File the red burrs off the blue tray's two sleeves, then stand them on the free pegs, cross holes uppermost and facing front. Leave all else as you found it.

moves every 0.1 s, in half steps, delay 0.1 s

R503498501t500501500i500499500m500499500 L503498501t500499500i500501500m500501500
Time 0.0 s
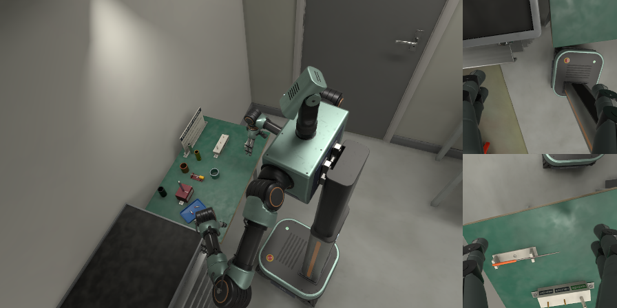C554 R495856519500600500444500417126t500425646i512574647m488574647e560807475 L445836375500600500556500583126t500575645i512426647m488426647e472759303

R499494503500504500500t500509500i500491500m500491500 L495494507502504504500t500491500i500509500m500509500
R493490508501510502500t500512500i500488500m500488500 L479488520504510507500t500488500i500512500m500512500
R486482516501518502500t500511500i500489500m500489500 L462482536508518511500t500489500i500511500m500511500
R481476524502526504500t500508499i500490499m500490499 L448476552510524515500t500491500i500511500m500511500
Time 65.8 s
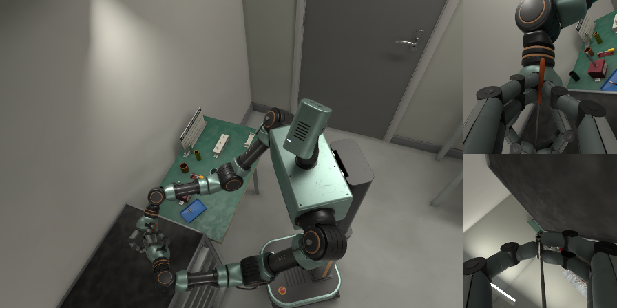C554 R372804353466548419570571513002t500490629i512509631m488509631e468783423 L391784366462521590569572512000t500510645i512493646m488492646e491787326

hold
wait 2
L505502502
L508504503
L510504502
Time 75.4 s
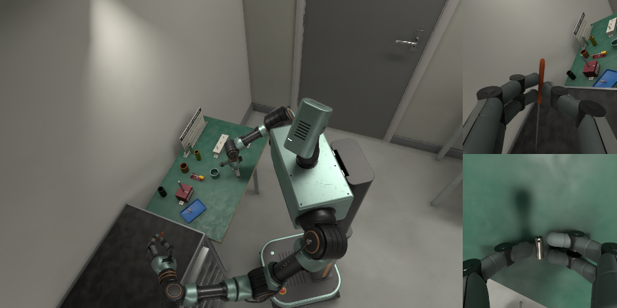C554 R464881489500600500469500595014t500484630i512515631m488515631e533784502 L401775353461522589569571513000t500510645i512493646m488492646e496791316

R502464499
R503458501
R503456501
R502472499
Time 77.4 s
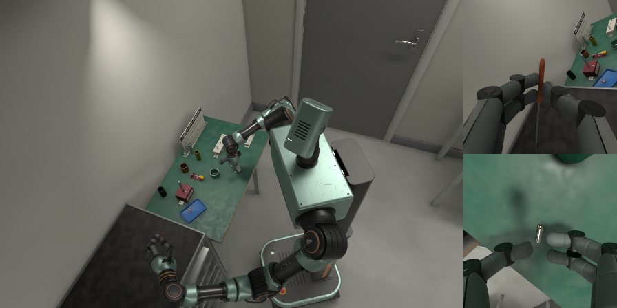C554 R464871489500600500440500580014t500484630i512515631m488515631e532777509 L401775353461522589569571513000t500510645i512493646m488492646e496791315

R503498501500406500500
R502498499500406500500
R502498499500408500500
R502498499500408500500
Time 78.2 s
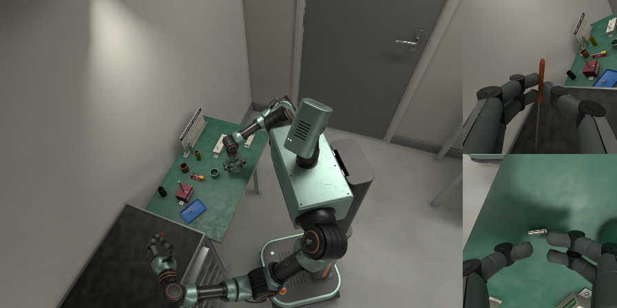C554 R464871489500600500408500461014t500484630i512515631m488515631e532776509 L401775353461522589569571513000t500510645i512493646m488492646e496791315

R502502499500448500500
R500520496499478498500
R496542488498504496500
R488564468495518494500
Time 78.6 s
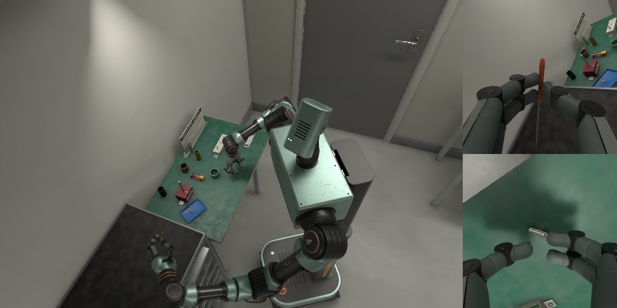C554 R464874489501600499424500435014t500484630i512515631m488515631e532782505 L401775353461522589569571513000t500510645i512493646m488492646e496791315

R478574446494522492500
R464566424494518492500
R454562413493512490500
R443562401489506492500t500498505m500508506
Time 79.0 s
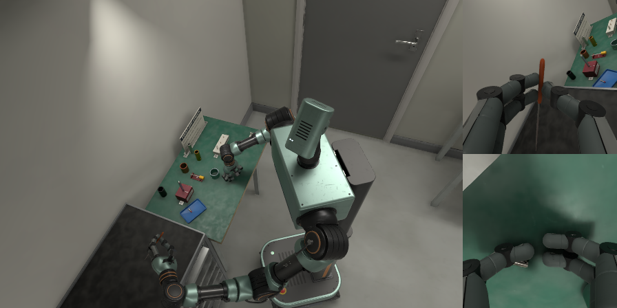C554 R458884479506600496416503446005t500485624i512508625m488506624e525796488 L402774353461522590569571513000t500510645i512493646m488492646e496790316

R497504506500500500500i500511508m500515510 B500500500
R514504535t500497510i500514509m500520512
Rt500496508i500512506m500516509
Rm500514508
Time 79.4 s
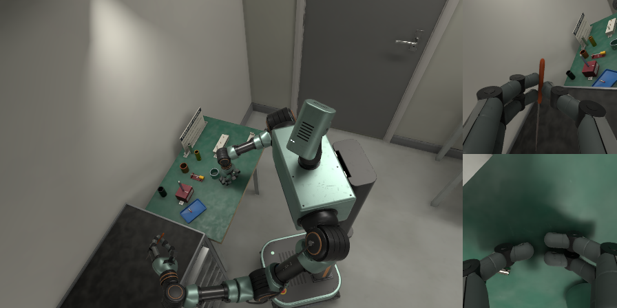C554 R456883477506600496416503446011t500484628i512513629m488512627e526796489 L401775353461522589569571513000t500510645i512493646m488492646e496791315

R501514502499500498500t500496506i500510505m500514508
Rt500497506i500507505
R500506500t500496506m500512508
R501492502
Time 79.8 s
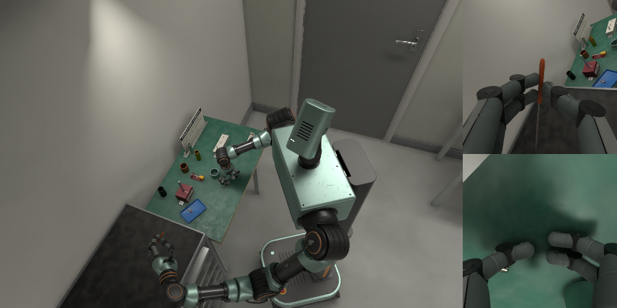C554 R456882477506600496416503446014t500485630i512517631m488515629e526796489 L401775353461522590569571513000t500510645i512493646m488492646e496791315

R501472502t500496504i500504503
R498452496i500499500
R476454472496502505500t500501497i500495497m500498499
R448474444493504508500t500502495i500494496m500492495
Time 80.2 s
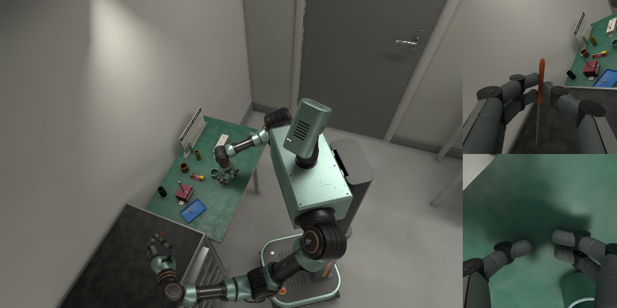C554 R455876476506600495416503446025t500481634i512521634m488525637e526794492 L400775354461522589570571513000t500510645i512493646m488492646e496791316

R427492426491502509500i500495497m500490495
R420500420491500509500t500501498m500493496
R420502420493500508500t500501499
R420500420495498507500
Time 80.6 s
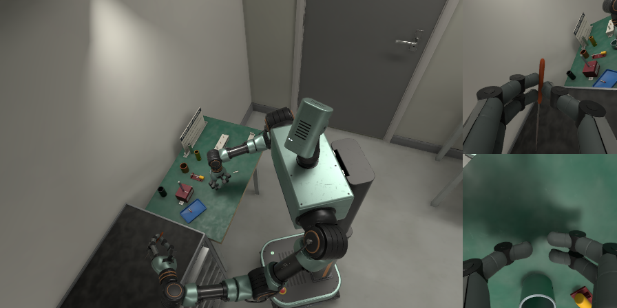C554 R442874463501599490415495447016t500483630i512516631m488517632e518800481 L401775353461522589569571513000t500510645i512493646m488492646e496791316

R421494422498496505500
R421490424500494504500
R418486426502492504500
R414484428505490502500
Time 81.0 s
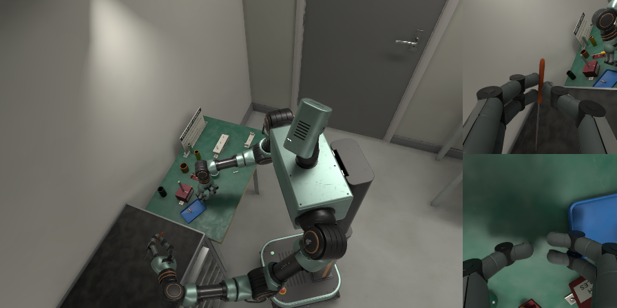C554 R423874445497599487417491445014t500484629i512515631m488515631e500804459 L401775353461522589569571513000t500510645i512493646m488492646e496791316

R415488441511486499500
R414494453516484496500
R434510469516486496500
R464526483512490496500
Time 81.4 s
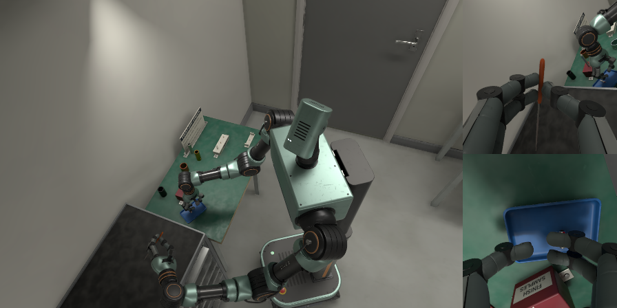C554 R406872434500600494422496437014t500484629i512515631m488515631e485799447 L401775353461522589569571513000t500510645i512493646m488492646e496791316

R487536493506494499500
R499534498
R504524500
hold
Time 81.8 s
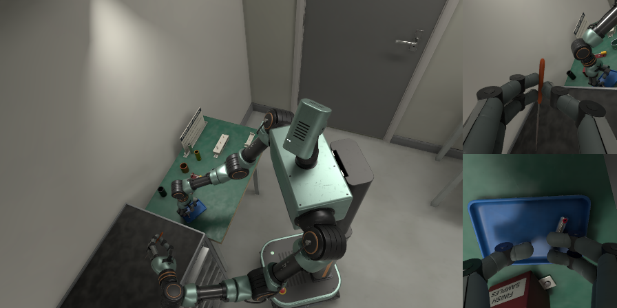C554 R401879431502600500425501434014t500484629i512515631m488515631e475793442 L401775353461522589569571513000t500510645i512493646m488492646e496791316

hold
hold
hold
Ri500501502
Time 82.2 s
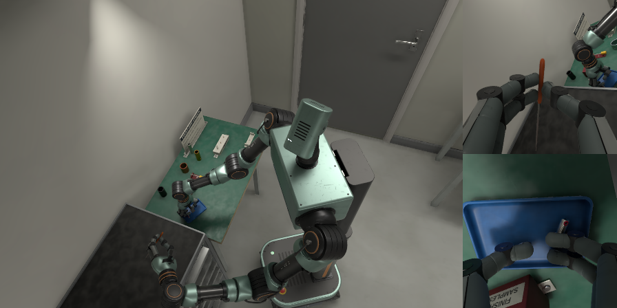C554 R401880431501600499425500433013t500484629i512514630m488515631e474792442 L401775353461522590569571513000t500510645i512493646m488492646e496791316

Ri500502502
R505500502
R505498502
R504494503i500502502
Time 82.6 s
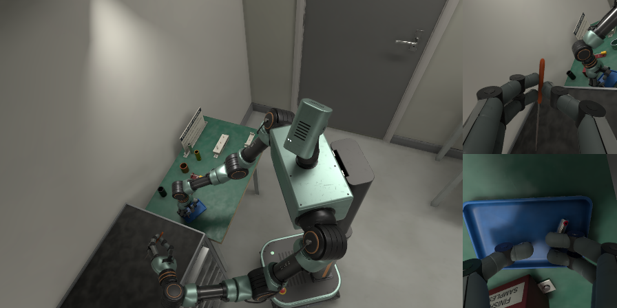C554 R401880431501600499425500433013t500484629i512514630m488515631e475792442 L401775353461522590569571513000t500510645i512493646m488492646e496791316

R504486503
R503480501 Lt500486494i500511495m500513494
R504480500i500500499
R504482500i500499499
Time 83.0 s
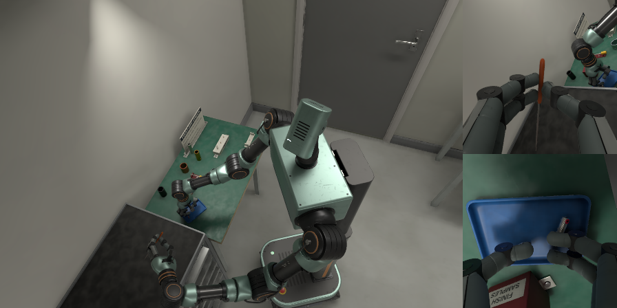C554 R401877431501600499425500434014t500484629i512516632m488515631e476793442 L400775353461522590569571513000t500510645i512493646m488492646e496791316

R503488501
hold
hold
hold
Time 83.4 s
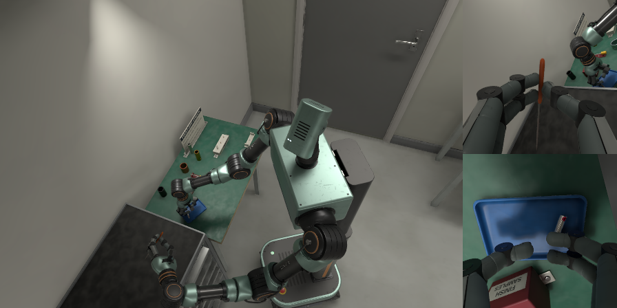C554 R401876431501600499425501434014t500484629i512515631m488515631e477794442 L401775353461522590569571513000t500510646i512493646m488493646e496791316

hold
R503486501
R503476501
R503470501
R504470498
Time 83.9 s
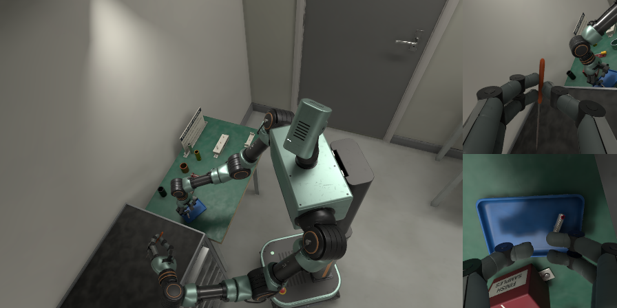C554 R401873432501600499425500434014t500484629i512515631m488515631e478795443 L401775353461522590569571513000t500510646i512493646m488493646e496791316

R502478499
hold
R503498501
hold
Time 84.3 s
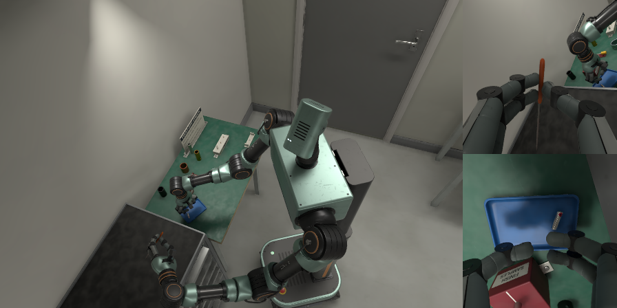C554 R401870431501600499425501434014t500484629i512515631m488515631e478795443 L401775353461522590569571513000t500510646i512493646m488493646e496791316

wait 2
Rt500497503i500502502m500502502
Rt500488510i500514511m500514511
Rt500467518i500536518m500536518
Rt500451515i500549514m500549514
Rt500454506i500545505m500545505
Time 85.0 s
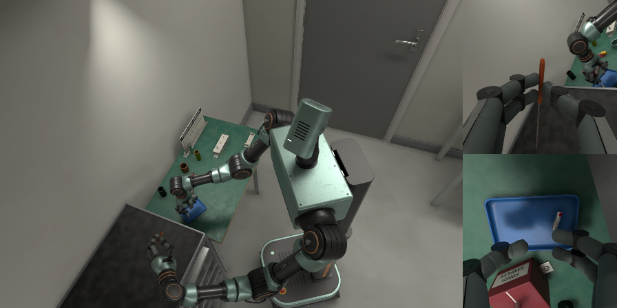C554 R401870431501600499425501434038t500473639i512528642m488528642e478795443 L401775353461522590569571513000t500510646i512493646m488493646e496791316

Rt500473500
Rt500488498i500513498m500513498
Rt500495499i500505499m500505499
Rt500497499
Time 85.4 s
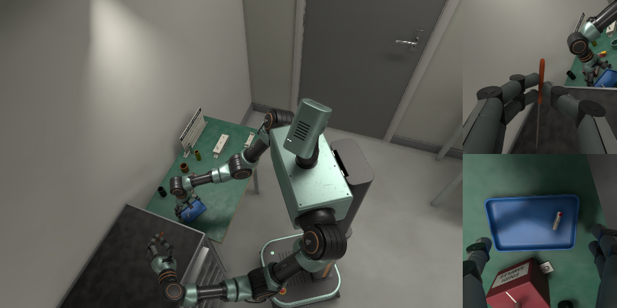C554 R401870431501600499425501434126t500428647i512573647m488573647e478795443 L401775353461522590569571513000t500510646i512493646m488493646e496791316

Rm500499500
Rt500509499i500491500m500491500
R502498499500502500500t500511500i500488500m500488500
R501498497t500511499m500489499
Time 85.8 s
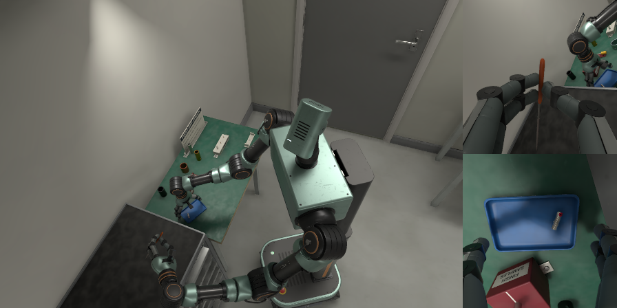C554 R401870431501600499425501434121t500431646i512569647m488569647e478795443 L401775353461522590569571513000t500510646i512493646m488493646e496791316

R501496497500502500500t500508499i500490499m500490499
R501496497500504500500t500506500i500489500m500489500
R501496497t500506500i500489500m500488500
R501498497500504500500t500506500i500488500m500488500
